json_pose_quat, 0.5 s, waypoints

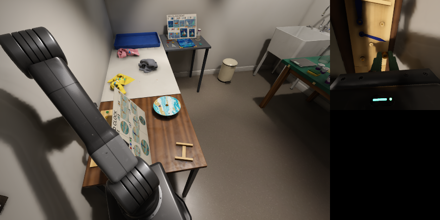R 493 158 51, 5 22 -98, 6 97 22, 16. Base. Camera -94 -31 775, 62 -28 -73, -41 -91 0
{"arm": {"position": [0.493, 0.158, 0.051], "rotation": [0.021, 0.033, 0.993, 0.109], "gripper": 0.016}, "base": [0.000, 0.000, 0.000]}

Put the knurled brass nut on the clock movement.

{"arm": {"position": [0.502, 0.099, 0.210], "rotation": [-0.011, -0.242, 0.963, 0.113], "gripper": 0.000}}
